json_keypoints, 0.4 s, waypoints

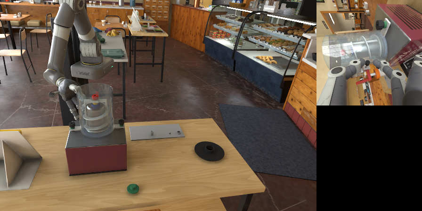R 257 -482 250, 85 -45 -27, -17 25 -95, 21, tips 0 -24 176, 30 122 159, 0 21 178, -30 125 157. Base. Camera 800 -1384 787, -16 87 -47, 97 21 6
{"arm": {"points": [155.0, -428.2, 282.8, 260.7, -487.3, 269.9, 253.7, -477.0, 230.8], "thumb": [0.0, -23.5, 175.7], "index": [30.3, 122.3, 159.3], "middle": [0.0, 20.8, 177.9], "ring": [-30.3, 124.6, 157.1]}, "base": [0.0, 0.0, 0.000]}

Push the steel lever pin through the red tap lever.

{"arm": {"points": [151.8, -422.7, 264.8, 257.5, -482.0, 252.1, 250.4, -471.5, 212.6], "thumb": [0.0, -23.4, 175.8], "index": [30.3, 126.6, 155.8], "middle": [0.0, 20.6, 177.4], "ring": [-30.3, 124.7, 157.3]}, "base": [0.0, 0.0, 0.001]}
